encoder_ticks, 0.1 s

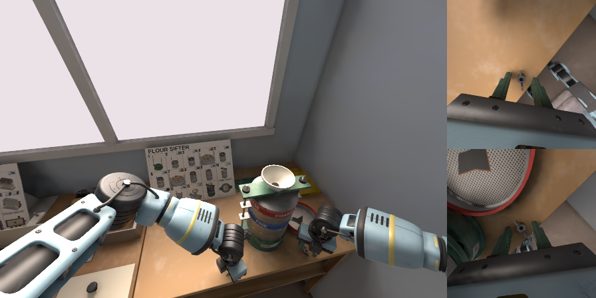R joints 62 56 -88 98 -116 66 -106, 384 -324 23, 1 0 -100, -43 -90 0, 42. L joints 84 2 -122 91 -107 59 39, 318 -21 23, 0 0 -100, -86 -52 0, 42. Torso joints 513. Base. Camera 106 0 695, 82 1 -57, 1 -100 0
2752,2681,1047,3168,724,2794,840,42,3009,2071,656,3087,829,2714,2496,42,513,0,0,2048

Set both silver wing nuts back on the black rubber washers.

2745,2675,1045,3156,719,2785,838,42,2999,2068,652,3074,824,2708,2493,42,513,0,0,2048
